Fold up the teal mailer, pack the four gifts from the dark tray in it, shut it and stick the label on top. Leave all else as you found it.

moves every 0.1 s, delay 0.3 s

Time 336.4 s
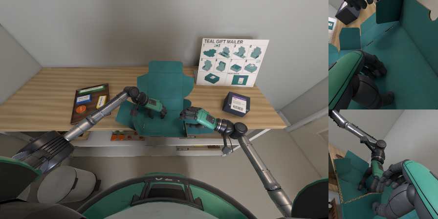C553 R531619322433564538445423532043t515519624i521576625m504577625r488577622l473580609e584597214 L487637342499600501400499495041t516480624i521424625m504424625r488423622l472420610e413586278 E502550

R562522481508495511500
R551530486506496508500e510503521
R532545493e507505528
R514545505e502507532
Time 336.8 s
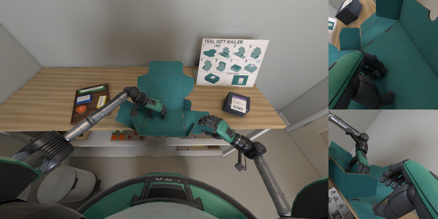C553 R551625316433555550456416532044t515517624i521576625m504577625r488577622l473580609e581597209 L487637342500600501400500495040t515480624i521424625m504424625r488423622l472420610e414586278 E502550

R500529517
R493511525
R492501528
R494488521499500498500
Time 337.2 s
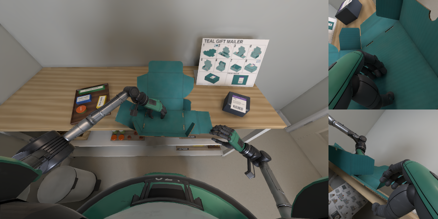C553 R566640312427546551462411526044t515517624i521576625m504577625r488577622l473580609e583599220 L487637342499600501400499495041t515480624i521425625m504424625r488423622l472420610e413586278 E502550

R497469508498500497500
R496454500497498497500e513491474
R489448503497496496500e517489481
R480450510497493495500
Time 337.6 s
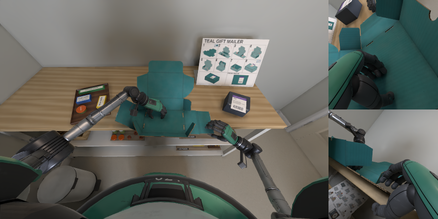C553 R563640322428548550460412527044t515517624i521576625m504577625r488577622l473580609e583600225 L487637342499600501400499495041t516480624i521425625m504424625r488423622l472420610e413585278 E502550

R473455515496491493500
R467460517496489491500
R461465517495488490500t500502500
R457471514495488489500
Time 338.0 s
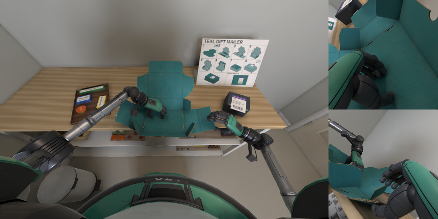C553 R559622324428554543454416528046t515515624i521576625m504577625r488577622l473580609e589597221 L487637342499600501400499495041t515480624i521424625m504424625r488423622l472420610e413586278 E502550

R452477508495488488500t500503500e515490532
R449484504496489487500t500503501e510491534
R448492503497489488500t500504501e502494536
R449500503497492489500e494499533
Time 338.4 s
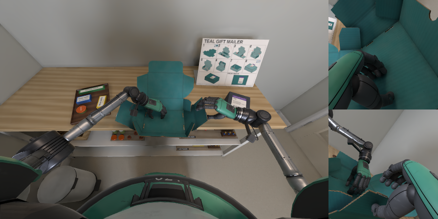C553 R541606330432569525435428524047t515515624i521576625m504577625r488577622l473580609e598592235 L487637342499600501400499495041t515480624i521425625m504424625r488423622l472420610e413586278 E502550

R451508503498497490500t501504500
R460510503499500493500
R475507502500500496500
R489503501
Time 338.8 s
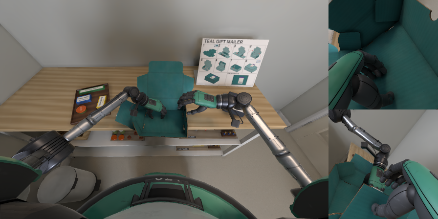C553 R520605330443581512420442518046t515516625i521576625m504577625r488577622l473580609e597591248 L487637342499600501400499495041t516480624i521425625m504424625r488423622l472420610e413586278 E502550

R498501501t501504499
hold
R499501501
hold
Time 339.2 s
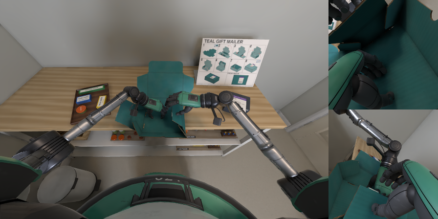C553 R511607331448585512417447518045t515516625i521576625m504577625r488577622l473580609e594592251 L487637342499600501400499495041t516480624i521425625m504424625r488423622l472420610e413586278 E502550

hold
R513497500500500503500
R538489499501500508500
R560490499502504512500
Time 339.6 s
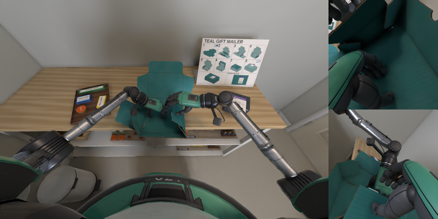C553 R511607331448585512417447518044t515517624i521576625m504577625r488577622l473580609e594592251 L487637342499600501400499495041t516480624i521425625m504424625r488423622l472420610e413586278 E502550

R570500499504510516500t501499500
R570515496505514517500t500499500
R565530492505516517500t500498500
R548529492504513513500t499498500
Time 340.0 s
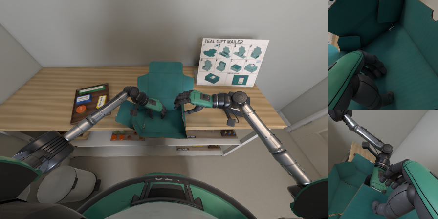C553 R528603330438577516425436519042t516520624i521576625m504577625r488577622l473580609e599591239 L487637342499600501400499495040t516480624i521424625m504424625r488423622l472420610e413586278 E502550

R524517496
R507505500501502501500
hold
hold
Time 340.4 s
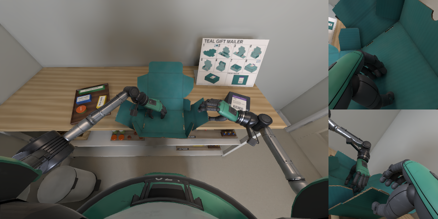C553 R549611328429562533444421526043t516518624i521576625m504577625r488577622l473580609e595594226 L487637342499600501400499495041t515480624i521425625m504424625r488423622l472420610e413586278 E502550

R521490500 L496478497499500500500
R540484500500499500500 L491450499
R541503498500497502500 L478440515497505495500t500502500i500499500m500499500
R530529497501494503500e502499519 L464454527494511492500
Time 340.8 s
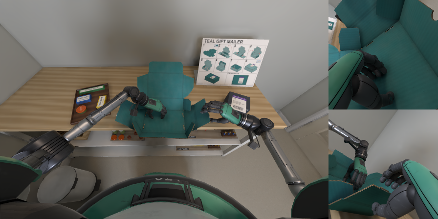C553 R552612327428561535445420526044t515517624i521576625m504577625r488577622l473580609e595594225 L487637342499600500400499495041t515480624i521424625m504424625r488423622l472420610e412585278 E502550

R520536498501494503500e499502521 L458469535492514490500
R514528499501495502500e499501519 L460481536492514490500
R509523499501496502500 L462489534492513491500
R492514500 L469496528493511493500
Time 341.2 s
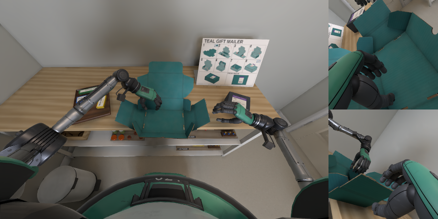C553 R566614326426558532446419524044t515517624i521576625m504577625r488577622l473580609e597592229 L478617347504600496400504502044t515483624i521424625m504423625r488423622l472420610e409579283 E502550

R472506500 L477507519495509494500
R472500500 L491526505497505497500
L503542493
L506536491
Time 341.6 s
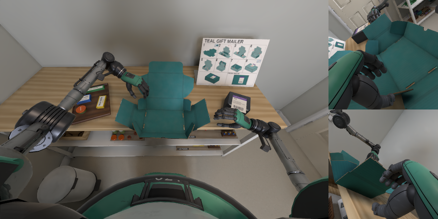C554 R569624325422555529448417519044t515517624i521576625m504577625r488577622l473580609e596593235 L463611359516597483404519519045t515484624i521423625m504423625r488423622l472420610e418569295 E502550

L504516496501499501500
hold
hold
R499500500
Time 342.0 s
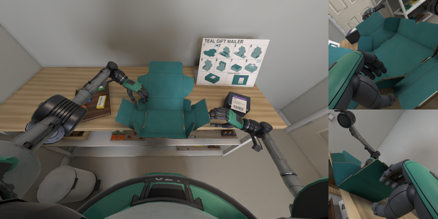C554 R562624326422556529447417519044t515517624i521576625m504577625r488577622l473580609e594595234 L462624359518596479405523523045t515484624i521423625m504423625r488423622l472420610e426569298 E502550

hold
hold
hold
R499500499
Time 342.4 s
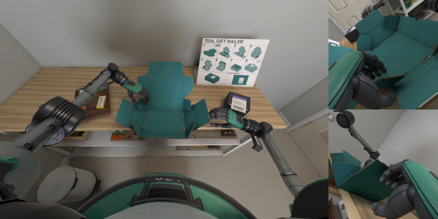C554 R562624326422556529448417519044t515517624i521576625m504577625r488577622l473580609e594595234 L463625359517596480405522523045t515483624i521423625m504423625r488423622l472420610e425570297 E502550

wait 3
Lt500496500i500504500m500504500r500505500l500503500
Lt500495500
Li500504500m500504500r500505500
Lt500496500i500504500m500504500r500505500l500503500
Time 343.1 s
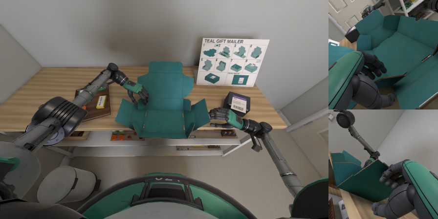C554 R561624326422556529448417519044t515517624i521576625m504577625r488577622l473580609e594595233 L463625359517596480405522523045t515483624i521423625m504423625r488423622l472420610e425570297 E502550

Lt500496500i500504500m500504500r500505500l500503500
Li500504500m500504500r500505500l500503500
Lt500496500i500504500m500504500r500505500l500504500
Lt500496500i500504500m500504500r500505500l500504500
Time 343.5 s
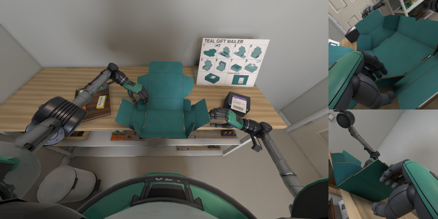C554 R561624326422556529448417519044t515517624i521576625m504577625r488577622l473580609e594595233 L463625359517596480405522523036t515479624i521428625m504428625r488429622l472424610e425570297 E502550

Lt500496500i500504500m500504500r500505500l500504500
Lt500496500i500504500m500504500r500505500l500505500
Lt500496500i500504500m500504500r500505500l500506500
Lt500496500i500504500m500504500r500505500l501506500
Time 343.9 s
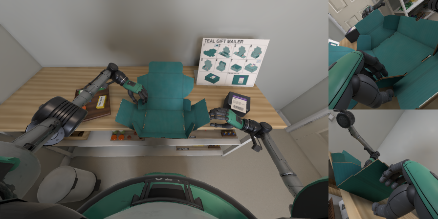C554 R561624326422556529448417519044t515517624i521576625m504577625r488577622l473580609e594595233 L463625359517596480405522523026t515475624i521433625m504433625r488435622l472428610e425570297 E502550

Lt500496500i500504500m500504500r500506500l501506499
Lt499496500i500504500m500504500r500506500l500506500
Lt499496500i500504500m500504500r500506500l500506500
Lt499500500i500504500m500504500r500501499l500505500
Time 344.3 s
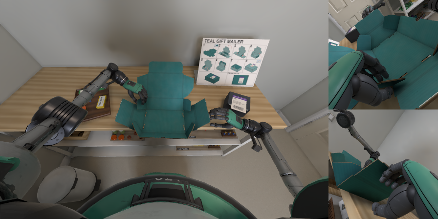C554 R561624326422556529448417519044t515517624i521576625m504577625r488577622l473580609e594595233 L463625359517596480405522523016t516469624i521438625m504438625r488441622l472435610e425570297 E502550

Lt500501500i500504500m500504500l500506500
Li500504500m500504500l500505500
Li500505500m500504500l500504500
Li500505500m500504500
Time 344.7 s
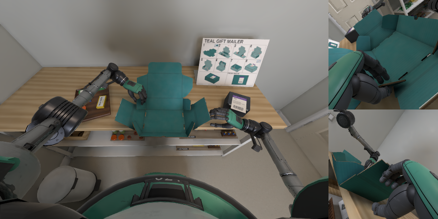C554 R561624326422556529448417519044t515517624i521576625m504577625r488577622l473580609e594595233 L463625359517596480405522523009t515467625i521442625m504442625r487445623l472442609e425570297 E502550

Lt501494499i500502500m500501500
Lt502481494i499507496m500503498r500502499
L500500498502499501500t503470488i499512493m500506496r501503499l500503500
L503500493507497504500t503469486i499514493m500510495r501504498
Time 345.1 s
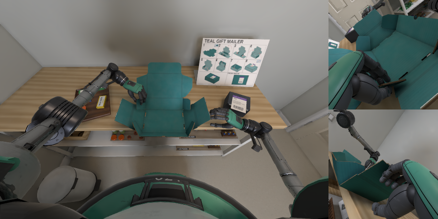C554 R561624326422556529448417519044t515517624i521576625m504577625r488577622l473580609e594595233 L463625359517596480405522523006t515468625i521448626m504447625r487444621l472447609e425570297 E502550

R497497500500499500500 L506500488512495506500t503473488i499515493r501504498
R491490501500497500500 L507501485514494505500m501510495
R485485502500494500500 L508503484515495503500r500502499
R481484503500493499500 L509505485516498501500i500516492r500501500e474510471
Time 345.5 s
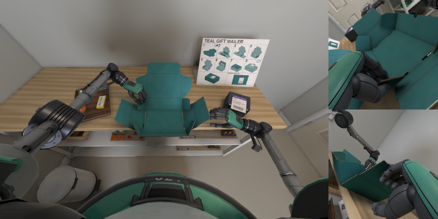C554 R561624325422556529448417519044t515517624i521576625m504577625r488577622l473580609e593595233 L463625358515598485404518522000t515461623i522449624m504447625r488445621l472449609e421572294 E502550

R480485503500492499500 L509507486516499500500
R480486504499491499500 L507509486515500499500
R479487504499491498500 L505510487516500499500
R477489504500491497500e501497516 L504512488516500500500t500475488m500506497r500501500
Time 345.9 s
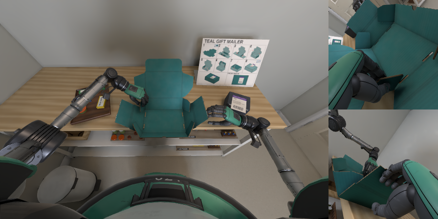C553 R555618326421557522445418515044t515517624i521576625m504577625r488577622l473580609e594595237 L467625353510599511402508519000t516461623i521448625m504449624r488448620l472450609e406579279 E502550

R476492504500490497500e500497517 L502513488516500500500
R476493505500490497500 L500513489516501500500
R480494504499492497500m499501500 L500512492513501500500i495519491
R489496503 L500508496507500500500
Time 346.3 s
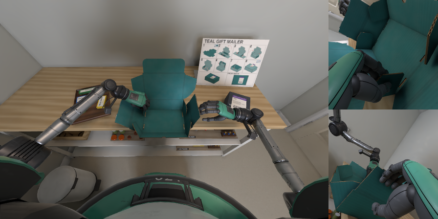C553 R547614327420559513442419509044t515517624i521576625m504576625r488577622l473580609e594594242 L469627349511595531402504520000t518460623i524448625m504450624r488448620l472450609e400581270 E502550

R497499501500499500500m500501500
L500504501
hold
hold
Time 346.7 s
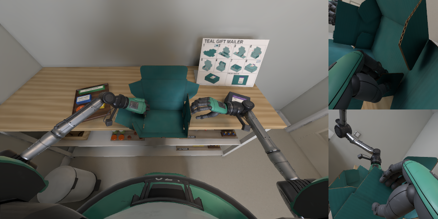C553 R539612328422562503438421503044t515517624i521576625m504577625r488577622l473580609e593594248 L469630346511587548402501521000t518460623i523447625m503450624r488449620l472450609e396582262 E502550

R488500503500499497500 Lt499476489i496520490m501506497
R476500504500498494500
R471502504500498487500
R473506503500499481500
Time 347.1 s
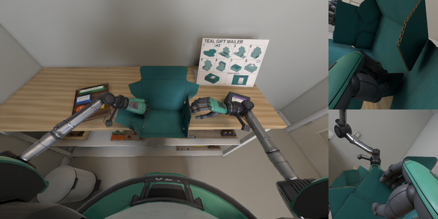C553 R539612328421562503439421502044t515517624i521576625m504577625r488577622l473580609e593594248 L469630346511587548402501521000t518460623i523447625m503450624r488449620l472450609e396582262 E502550

R480510501500500477500i500502501m500500501
R487513500500501476500 Lt498476489i497521489
R492514500500501476500
R495514501499500478500
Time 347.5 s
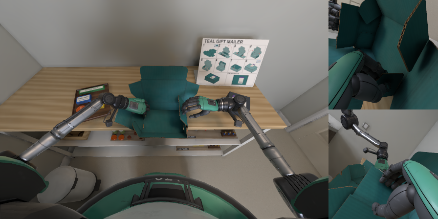C553 R528614329436577501423436501044t515517624i521576625m504577625r488577622l473580609e593592252 L469630346511587548402501521000t517460623i522447625m504450624r488449620l472450609e396582262 E502550

R498510501499500486500m500497500
Rm500495500
Ri500499500m499494500
Rm499493499
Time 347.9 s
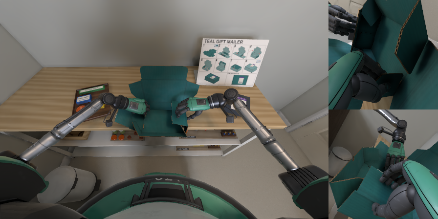C553 R526619330461592501408461502047t515517624i521577626m504581626r488577622l473580609e596589255 L469630346511587548402501521000t516460623i520447625m504450624r488449620l472450609e396582262 E502550

Rm499492499 Lt499482493i499516493m501505498
Lt499494498i500506498m500502499
Ri499498499m500492499 L500502502t500501500i501500500m500499500r500499500l500499500
Lt502501500i503499500r500498500l500498500
L499501502t501502500i501498500m500498500r500497500l500497500
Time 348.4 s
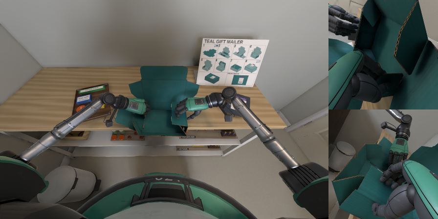C553 R526619330465594501406465502046t515517624i521578626m503579625r488577622l473580609e596589256 L469630346511587548402501521000t515460623i517447625m504449624r488449620l472450609e396582262 E502550

Rm501492499 Lt501502500i500497500m500498500r500497500l500497500
Ri501501500 L500495501499499499500t500505500i500492500m500492500r500493501l500493500
Ri501501501m501492500 L498472499494492497500t500513500i501488500m500488500r500491501l500483500
L495451494488485494500t499517501i501485500m500486501r500487501l500483500
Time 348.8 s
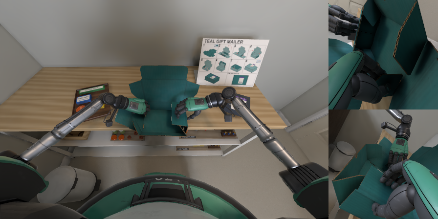C553 R526619329465594501406465502045t515517624i520576625m503578625r488577622l473580609e596589256 L469630346511587547402501521001t516463623i520446625m504448624r488447620l472448609e396582262 E502550

Rm500491500 L490453479485482493500t499517501i501484500m500484501r500484501l500484500
Rm500491499 L486470464485482493500t499510501m500487501r500487501l501488500
L483488450487484494500t500504500r499490500l500491500
L482500444488486495500
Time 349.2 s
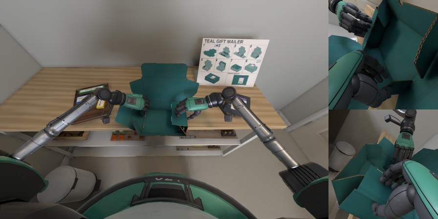C553 R526619329465594501406465502046t515517624i521577626m504578625r488577622l473580609e596589255 L468619345510591541401506510023t516474624i520434625m504436624r488437621l472434610e393579261 E502550

L488511456491490496500
Rt500501501m500491499 L495520476494494497500
L501531496497497499500
L505538507
